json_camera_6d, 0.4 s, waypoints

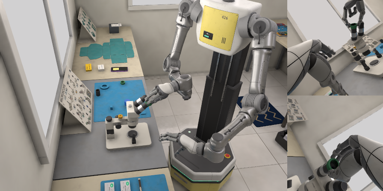R 35 36 1390, -75 58 31, -49 -18 -85, 31, tips 14 25 134, 26 71 136, 6 73 135, -11 46 60. L 134 252 1289, -70 37 61, 61 75 24, 104, tips 9 10 133, 25 -112 135, 6 -113 135, -11 -113 131. Base. Camera 1891, 1 -81 -59
{"right": {"position": [0.035, 0.036, 1.390], "rotation": [0.442, 0.791, -0.423, -0.488, -0.183, -0.853], "gripper": 0.031, "thumb": [0.014, 0.025, 0.134], "index": [0.026, 0.071, 0.136], "middle": [0.006, 0.073, 0.135], "ring": [-0.011, 0.046, 0.060]}, "left": {"position": [0.134, 0.252, 1.289], "rotation": [0.368, -0.546, 0.753, 0.615, 0.750, 0.243], "gripper": 0.104, "thumb": [0.009, 0.010, 0.133], "index": [0.025, -0.112, 0.135], "middle": [0.006, -0.113, 0.135], "ring": [-0.011, -0.113, 0.131]}, "base": [0.000, 0.000, 0.000]}

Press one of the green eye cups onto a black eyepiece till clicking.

{"right": {"position": [0.028, 0.042, 1.393], "rotation": [0.442, 0.791, -0.422, -0.489, -0.182, -0.853], "gripper": 0.016, "thumb": [0.011, 0.059, 0.123], "index": [0.023, 0.052, 0.130], "middle": [0.006, 0.058, 0.129], "ring": [-0.011, 0.046, 0.060]}, "left": {"position": [0.134, 0.252, 1.289], "rotation": [0.368, -0.545, 0.753, 0.616, 0.750, 0.242], "gripper": 0.104, "thumb": [0.009, 0.010, 0.133], "index": [0.025, -0.112, 0.135], "middle": [0.007, -0.113, 0.135], "ring": [-0.011, -0.113, 0.131]}, "base": [0.000, 0.000, 0.000]}
